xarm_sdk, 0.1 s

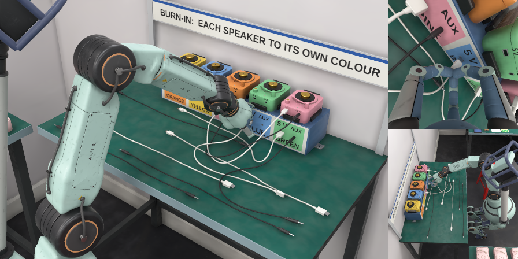R 592 -95 49, 68 0 -73, 32 -90 30, 0, tips 0 -9 133, 5 3 131, -8 5 133. Base. Camera -481 -704 828, 67 50 -54, 60 -80 1
arm.set_servo_cartesian([592.3, -95.0, 48.5, 158.1, -37.8, 33.5])
arm.set_gripper_position(1)
arm.move_thumb(0.0, -9.0, 132.7)
arm.move_index(5.4, 2.9, 131.2)
arm.move_middle(-7.5, 5.1, 132.9)
base.move(0.0, 0.0, 0.0)

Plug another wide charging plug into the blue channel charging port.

arm.set_servo_cartesian([594.3, -93.4, 48.6, 158.1, -37.8, 30.5])
arm.set_gripper_position(3)
arm.move_thumb(0.0, -4.9, 129.7)
arm.move_index(1.6, 1.0, 129.0)
arm.move_middle(-2.4, 1.2, 128.8)
